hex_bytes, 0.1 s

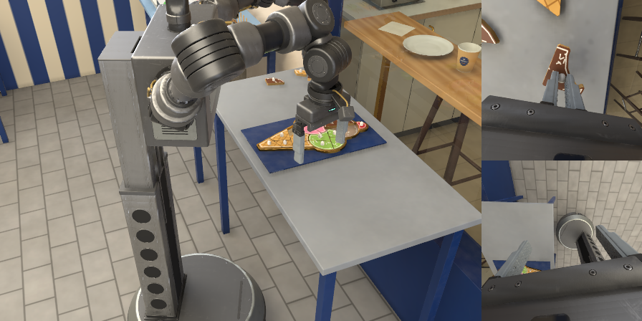R 155 659 908, 0 100 0, -81 0 -58, 110. L 285 1028 1952, 1 100 0, 100 -1 -1, 13. Base. Camera 1945, -2 61 80, 100 3 0

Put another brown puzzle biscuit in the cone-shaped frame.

80080080080080080000073F82F7E8800800986E4F800800800
